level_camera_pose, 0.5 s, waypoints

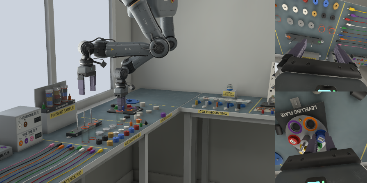R -105 625 2686, 0 100 0, -42 0 -91, 28. L -251 416 2158, 0 100 0, -42 0 -91, 94. Base. Camera 662, 0 19 98, 100 1 0
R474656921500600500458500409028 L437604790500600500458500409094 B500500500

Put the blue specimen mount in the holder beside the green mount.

R474656921500600500458500409042
